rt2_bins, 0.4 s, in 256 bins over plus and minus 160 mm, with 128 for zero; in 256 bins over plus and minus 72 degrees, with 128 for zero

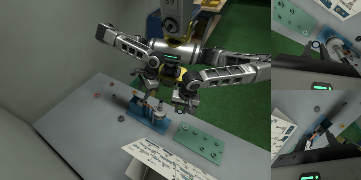R 378 -82 249, 15 -24 -96, -71 -70 7, 63. L 398 123 215, 0 0 -100, 10 -100 0, 29. Base. Camera 786 74 764, -60 -29 -75, -38 92 -5

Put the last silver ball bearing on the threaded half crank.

0 120 62 98 131 136 152 109 115 78 174 127 128 125 199 128 128 128
